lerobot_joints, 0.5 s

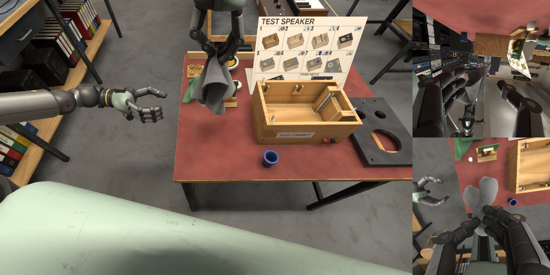R joints 151 -8 -125 84 -49 64 -93, 480 80 1176, 0 0 -100, 17 -98 0, 3, tips 0 -11 143, 23 12 147, 0 9 148, -23 12 146. L joints 78 80 -114 99 10 60 -24, 487 264 956, 17 -98 -9, 99 17 -1, 58, tips 0 39 145, 23 -37 146, 0 -37 146, -23 -37 147. Torso joints 692. Base. Camera 121 19 1404, 52 12 -85, 23 -97 0
{"right_j1.pos": 150.8, "right_j2.pos": -7.9, "right_j3.pos": -125.2, "right_j4.pos": 83.9, "right_j5.pos": -48.9, "right_j6.pos": 63.9, "right_j7.pos": -93.2, "right_grip.pos": 2, "right_thumb_x.pos": 0.0, "right_thumb_y.pos": -11.3, "right_thumb_z.pos": 143.2, "right_index_x.pos": 23.0, "right_index_y.pos": 11.7, "right_index_z.pos": 146.6, "right_middle_x.pos": 0.0, "right_middle_y.pos": 8.9, "right_middle_z.pos": 147.7, "right_ring_x.pos": -23.0, "right_ring_y.pos": 11.9, "right_ring_z.pos": 146.1, "left_j1.pos": 77.8, "left_j2.pos": 79.7, "left_j3.pos": -113.5, "left_j4.pos": 98.6, "left_j5.pos": 10.5, "left_j6.pos": 60.4, "left_j7.pos": -24.3, "left_grip.pos": 46, "left_thumb_x.pos": 0.0, "left_thumb_y.pos": 38.9, "left_thumb_z.pos": 145.2, "left_index_x.pos": 23.0, "left_index_y.pos": -37.1, "left_index_z.pos": 146.3, "left_middle_x.pos": 0.0, "left_middle_y.pos": -37.1, "left_middle_z.pos": 146.4, "left_ring_x.pos": -23.0, "left_ring_y.pos": -37.4, "left_ring_z.pos": 146.5, "t1.pos": 692.2, "forward.pos": 0.0, "left.pos": 0.0, "turn_left.pos": 0.0}

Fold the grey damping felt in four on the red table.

{"right_j1.pos": 150.8, "right_j2.pos": -7.9, "right_j3.pos": -125.3, "right_j4.pos": 83.8, "right_j5.pos": -48.9, "right_j6.pos": 63.9, "right_j7.pos": -93.3, "right_grip.pos": 0, "right_thumb_x.pos": 0.0, "right_thumb_y.pos": -9.0, "right_thumb_z.pos": 142.3, "right_index_x.pos": 23.0, "right_index_y.pos": 11.4, "right_index_z.pos": 146.5, "right_middle_x.pos": 0.0, "right_middle_y.pos": 2.6, "right_middle_z.pos": 144.9, "right_ring_x.pos": -23.0, "right_ring_y.pos": 12.1, "right_ring_z.pos": 146.2, "left_j1.pos": 77.1, "left_j2.pos": 78.6, "left_j3.pos": -113.3, "left_j4.pos": 99.2, "left_j5.pos": 10.8, "left_j6.pos": 58.7, "left_j7.pos": -24.5, "left_grip.pos": 40, "left_thumb_x.pos": 0.0, "left_thumb_y.pos": 33.9, "left_thumb_z.pos": 145.2, "left_index_x.pos": 23.0, "left_index_y.pos": -32.1, "left_index_z.pos": 146.3, "left_middle_x.pos": 0.0, "left_middle_y.pos": -32.1, "left_middle_z.pos": 146.4, "left_ring_x.pos": -23.0, "left_ring_y.pos": -32.4, "left_ring_z.pos": 146.5, "t1.pos": 692.2, "forward.pos": 0.0, "left.pos": 0.0, "turn_left.pos": 0.0}
